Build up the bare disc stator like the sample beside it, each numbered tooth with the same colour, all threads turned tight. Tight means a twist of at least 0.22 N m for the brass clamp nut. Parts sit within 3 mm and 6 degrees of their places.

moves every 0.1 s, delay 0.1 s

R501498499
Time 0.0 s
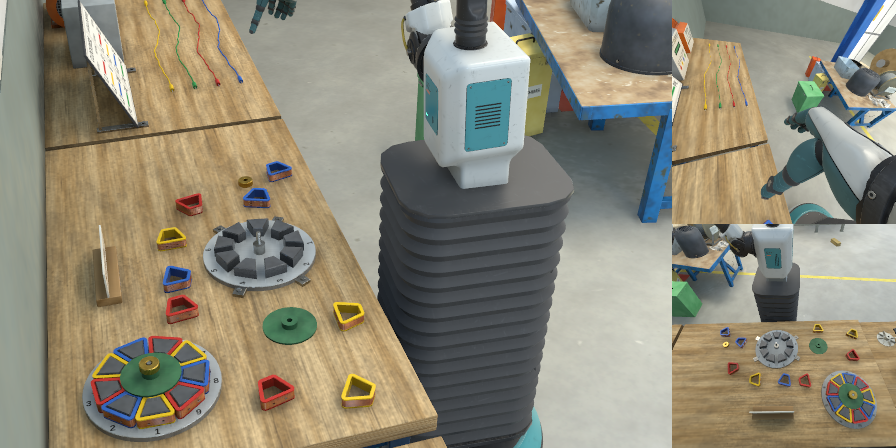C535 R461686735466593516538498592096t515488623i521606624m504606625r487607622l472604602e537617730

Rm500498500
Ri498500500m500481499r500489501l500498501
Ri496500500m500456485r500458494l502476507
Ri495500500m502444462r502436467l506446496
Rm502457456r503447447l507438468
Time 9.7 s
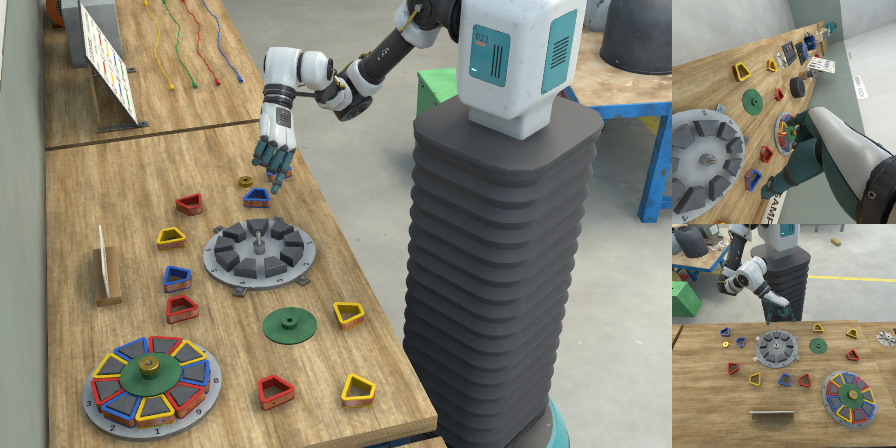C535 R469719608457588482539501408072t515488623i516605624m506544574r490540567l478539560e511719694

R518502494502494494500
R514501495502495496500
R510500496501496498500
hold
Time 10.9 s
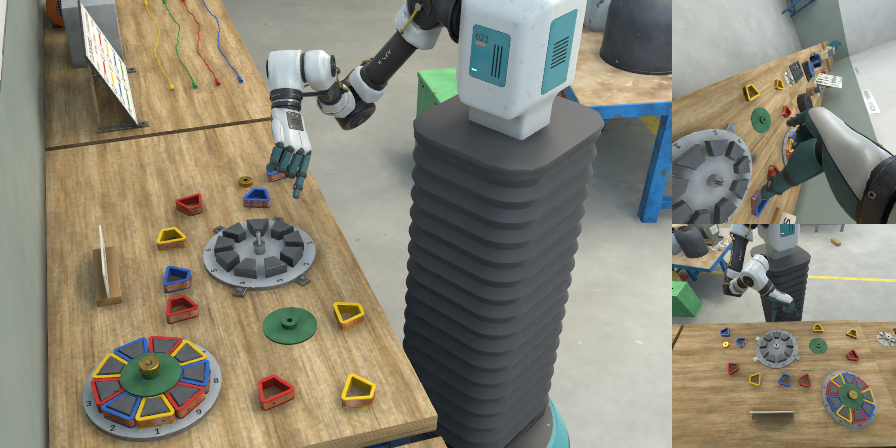C535 R475721606464592481547500412070t515489623i515604624m506544574r490540567l478539560e512720691

R469512516503495499500t500512501
R458517525504495498500t500505500i500494500
R453520530503495497500t500502500
R454522533502496497500t500508501i501491501m500500499r500501498l501500499
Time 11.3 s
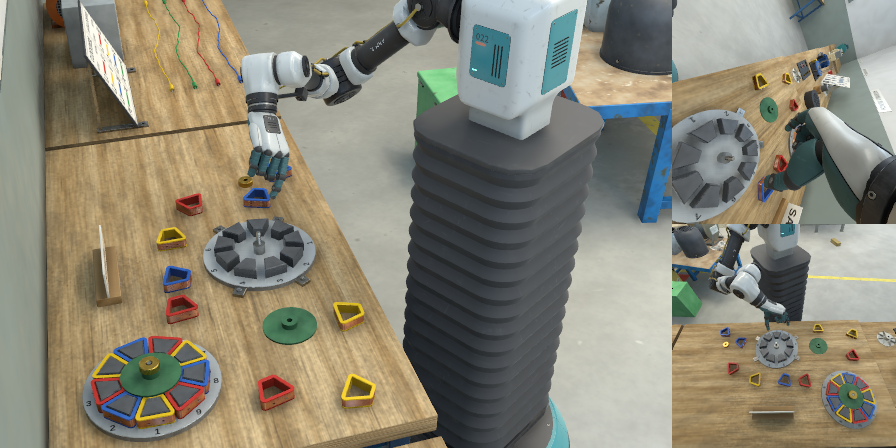C535 R460727615468593483552503415054t515500624i515593625m506544574r490540567l478539560e502706704

R456523535t500503500i500497500m500499500r500500499
R459525537500499499500i500499500
R461527539499501500500m500500501r500500501
R463529539498502500500
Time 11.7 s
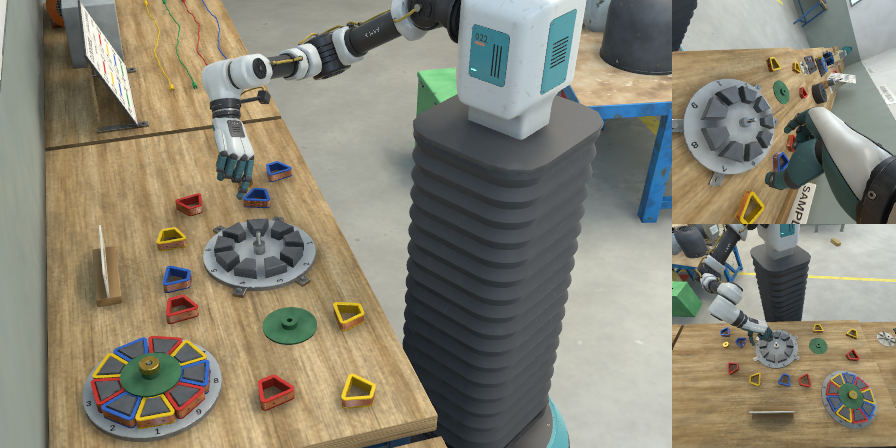C535 R442738630471594483554501416048t515503624i515590625m506543574r490540566l479539559e499697711

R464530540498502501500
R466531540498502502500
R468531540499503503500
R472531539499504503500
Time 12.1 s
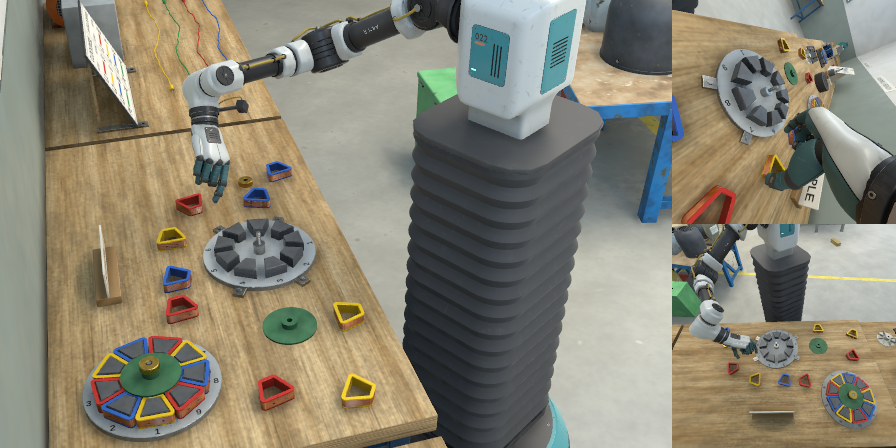C535 R430749645469593481552500414049t515503624i515590625m506544574r490540566l479539559e498695712

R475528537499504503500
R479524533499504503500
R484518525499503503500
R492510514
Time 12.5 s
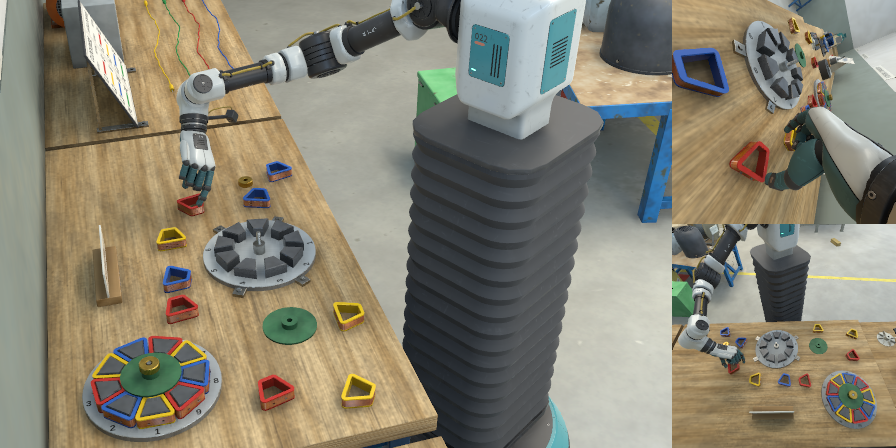C535 R418762660464591481547499412049t515503624i515590625m506544574r490540566l479539559e497697707

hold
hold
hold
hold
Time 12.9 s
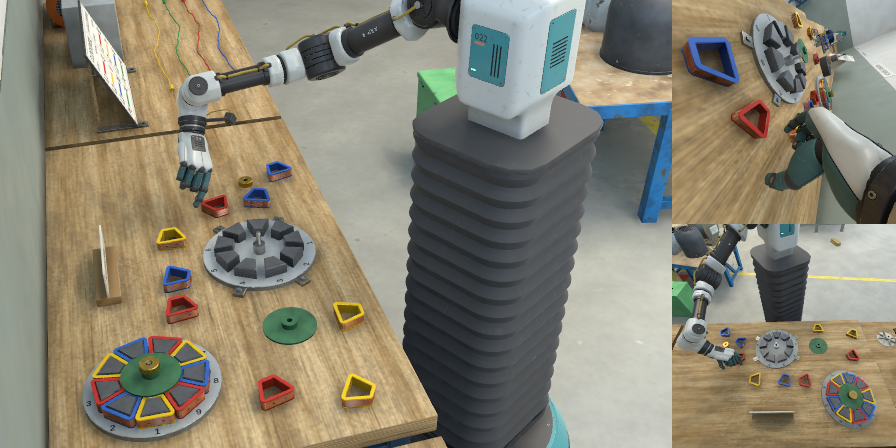C535 R418763661464591481546500411049t515503624i515590625m506544574r490540566l479539559e497698706

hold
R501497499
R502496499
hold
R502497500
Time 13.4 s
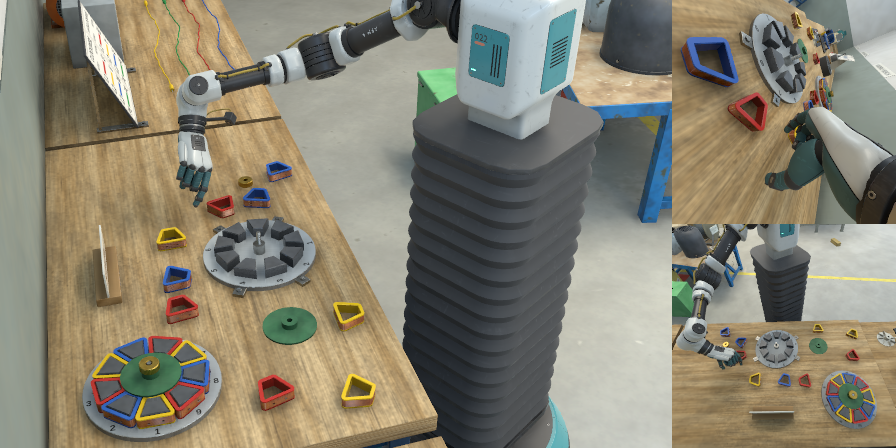C535 R418762661464591481546500411049t515503624i515590625m506544574r490540566l479539559e497697707

hold
hold
R504498499501500499500
R517495498503499495500
R533494496505498491500
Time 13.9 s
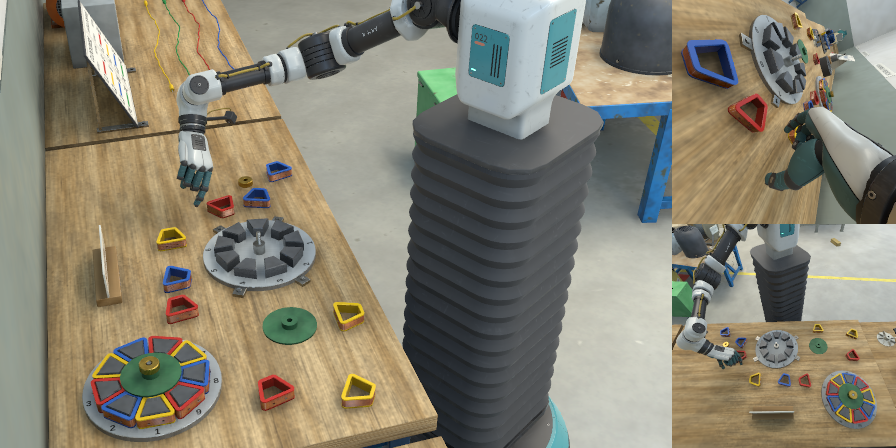C535 R420762661466592482547500412049t515503624i515590625m506544574r490540566l479539559e497697708

R544497495507497488500
R546502495507496487500
R531502497505497491500
R514500498
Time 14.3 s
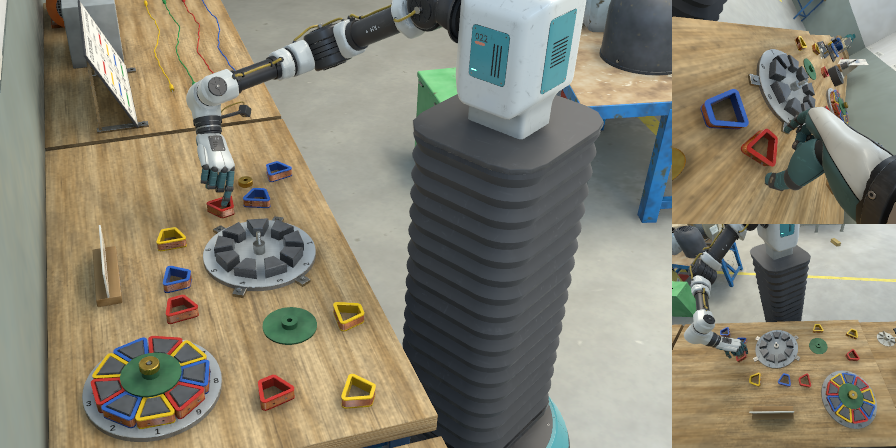C535 R436762660481598489551500414049t515503624i515590625m506544574r490540566l479539559e501695715

hold
R500499499500500499500
hold
hold
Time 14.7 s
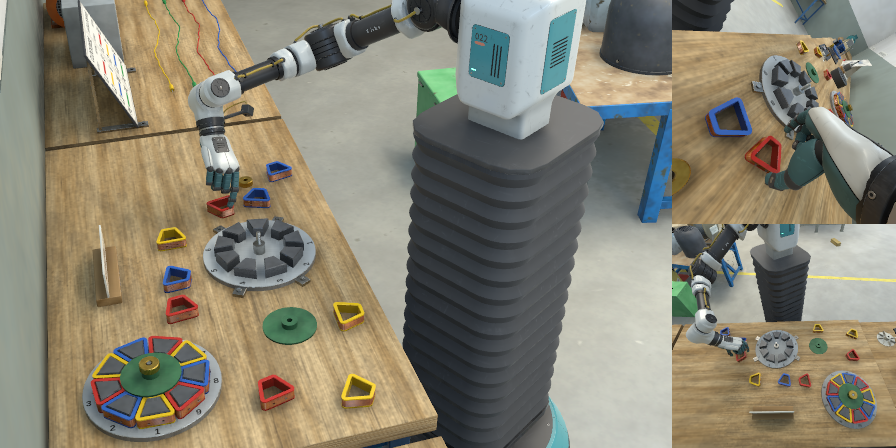C535 R437763660483598490551500414049t515503624i515590625m506544574r490540566l479539559e501695714

hold
R501499500t500499500i500501500
R501502500
R501504501500500501500
R501505500
R501504500
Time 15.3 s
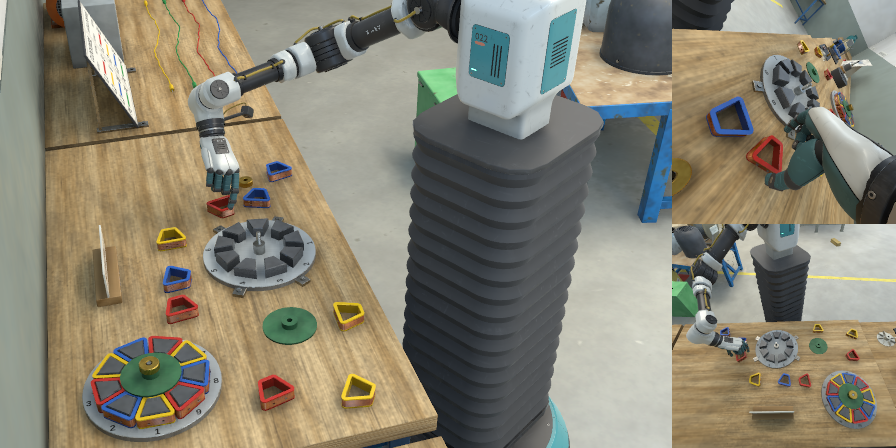C535 R437764660482598490551500414050t515502624i515591625m506544574r490540566l479539559e501696714

R501504499
R501504499
R501505499
R501505500
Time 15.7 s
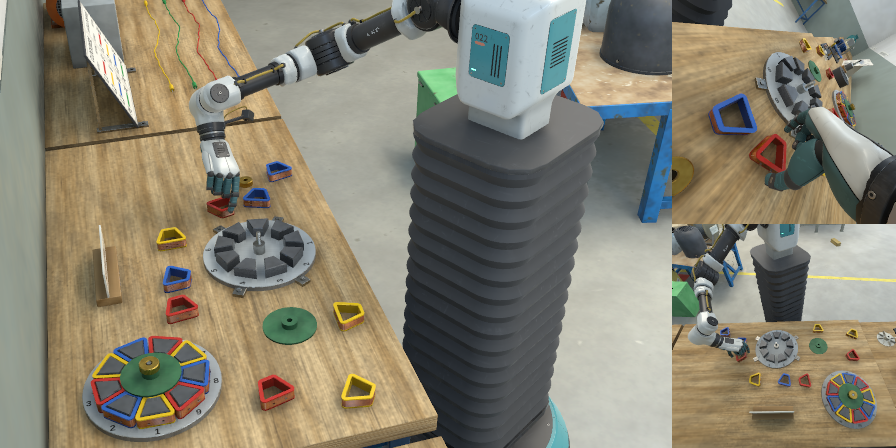C535 R437767660482598489551500414050t515502624i515591625m506544574r490540566l479539559e501698713

R501505500
R501504500
R501504499
R501504499
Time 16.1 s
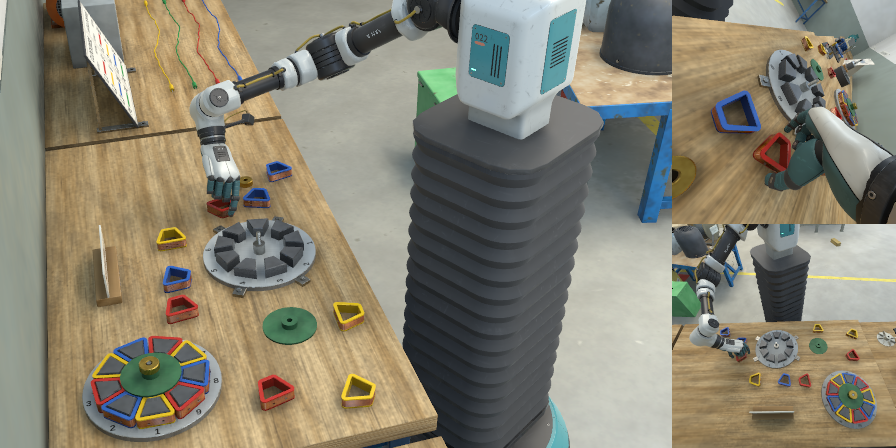C535 R436769660482598490551500414050t515502624i515591625m506544574r490540566l479539559e502700711

R501505499
R501504500
R502504500
R502505500
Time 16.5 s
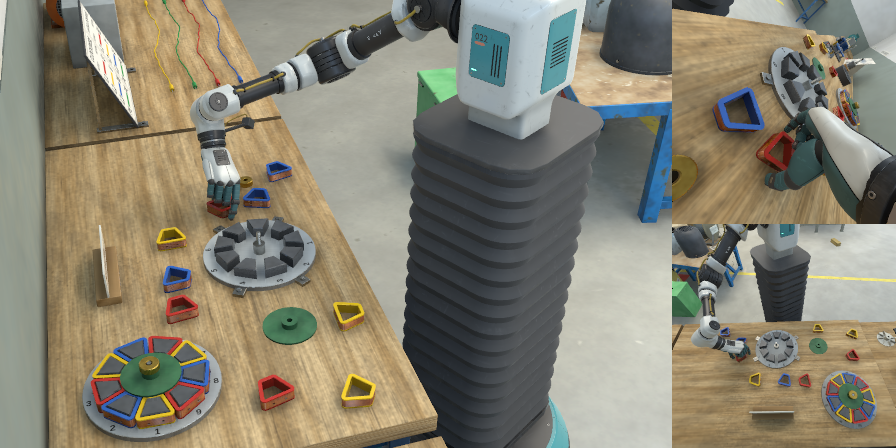C535 R436772660482598490551500414050t515502624i515591625m506544574r490540566l479539559e502702710

R501498500
hold
hold
hold
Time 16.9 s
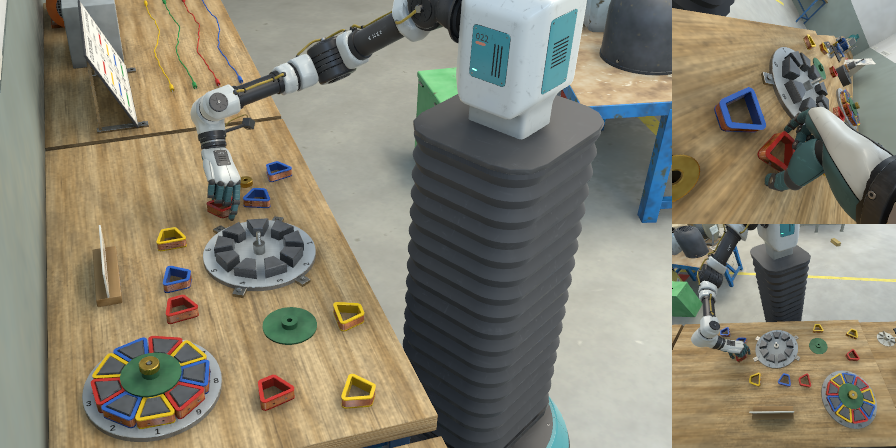C535 R436772660482598489551500414051t515502624i515591625m506544574r490540566l479539559e502702710

hold
hold
R502496498t500504500i500496500
R502494498500499500500t500505500i500494500
Rt500505500
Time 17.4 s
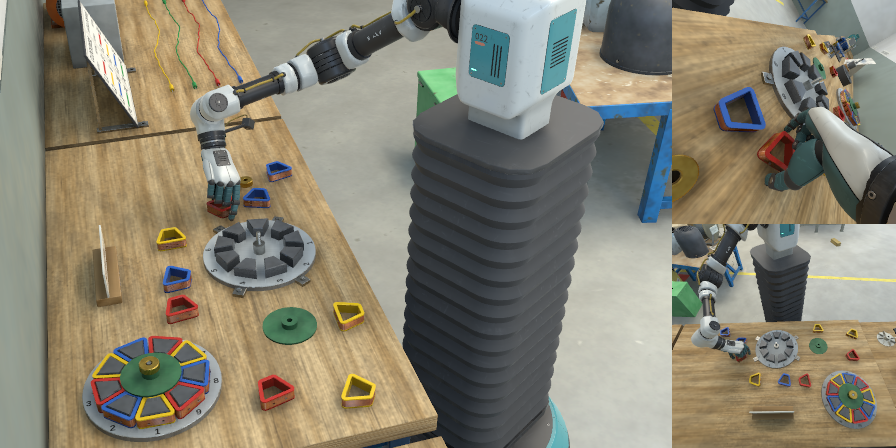C535 R437771660482598490551500414048t515504624i515590625m506544574r490540566l479539559e502701710

Rt500505500i500494500
Rt500505500i500494500
Rt500505500i500494500
Rt500504500i500495500
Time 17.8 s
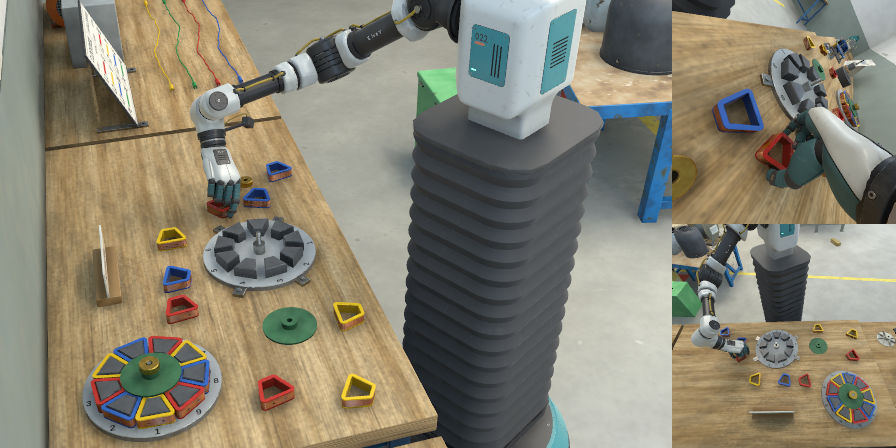C535 R437770660482598489552500414038t515510624i515582625m506544574r490540566l479539559e502701710

Rt500504500i500495500
Ri500495500
Rt500501500i500499500
Rt501510499i501490499m500500498r500500498l500500499
Rt501520497i502481496m500500497r500500497l500500497
Rt502526495i503475494m500500497
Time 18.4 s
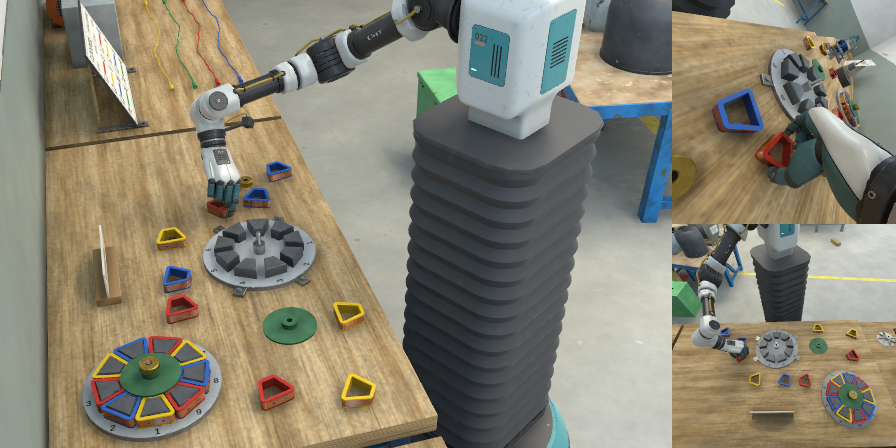C535 R437770660482598489552500414033t515513624i515577625m506544573r490540565l479539559e502701710

R501495499m500500497r500500497
R502481499501500499500t502527495i503474494m500500497r500500497l501501497
R505466497502501499500m500500497
R514466492507505498500m500500497r500500497
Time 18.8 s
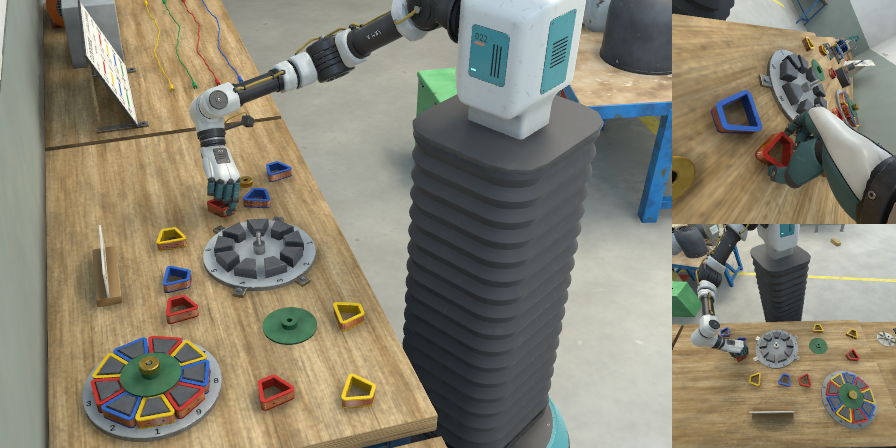C535 R437766660483598490552500414031t515514624i516576625m506544570r490540562l479539555e501697714

R525476486511508497500m500500497r500501497l500500498
R531485480513512497500
R533489476513515498500m500500497r500501497l500500498
R533492473511518500500
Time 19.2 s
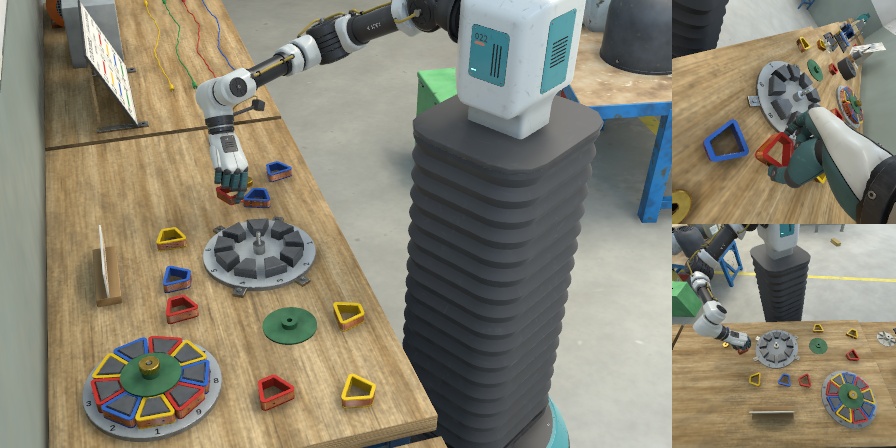C535 R445758656485599504543510410031t515514624i516576625m506544567r490541559l479540553e502692719

R532494471509521502500m500500497r500501498l500501499
R530496470505524504500
R528498470502527506500
R526499472498529507500m500501499r499501499l500501499
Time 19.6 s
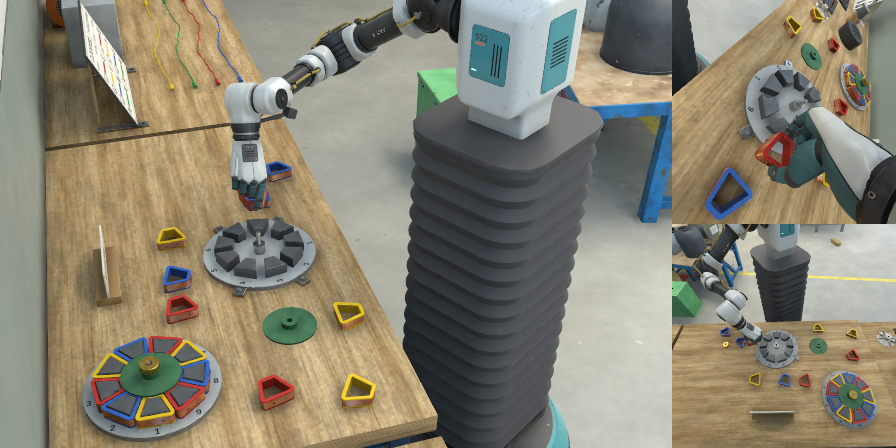C535 R459756644487597521512523403031t515514624i516576625m506544563r490542557l478541552e512706717

R523500474495530508500
R520501477492531508500
R518502480490531508500
R515505485489529508500
